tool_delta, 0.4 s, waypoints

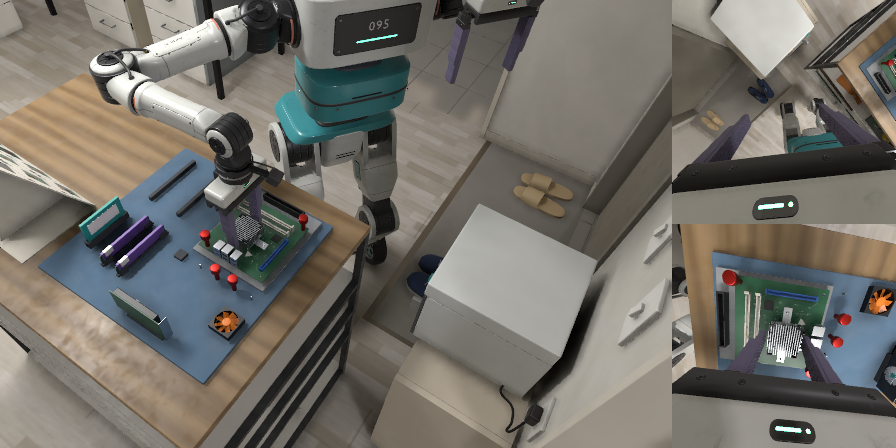R -145 838 646, 1 100 0, -53 1 -84, 66. L 326 576 872, 0 100 0, -93 0 -38, 128. Base. Camera 903, 5 78 62, 100 -6 0

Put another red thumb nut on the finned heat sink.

R501509467500500486466 B500500500
